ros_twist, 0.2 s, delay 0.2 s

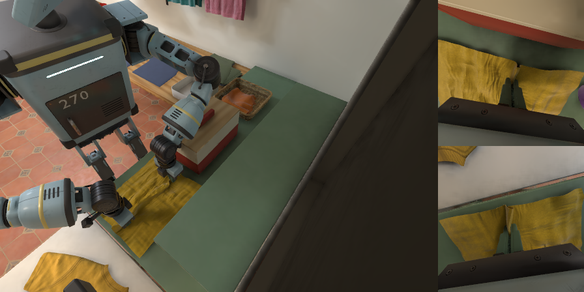R 432 -152 13, 0 0 -100, -99 -14 0, 2. L 402 79 13, 0 0 -100, 99 15 0, 2. Base. Camera 872 -122 817, -44 45 -78, 70 71 1

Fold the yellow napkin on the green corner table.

right_twist: {linear: {x: -0.001, y: 0.000, z: 0.015}, angular: {x: 0.00, y: 0.00, z: 0.00}}
right_gripper: {position: 0.000}
left_twist: {linear: {x: -0.003, y: -0.001, z: 0.012}, angular: {x: 0.00, y: 0.00, z: 0.00}}
left_gripper: {position: 0.005}
cmd_vel: {linear: {x: 0.000, y: 0.000}, angular: {z: 0.00}}
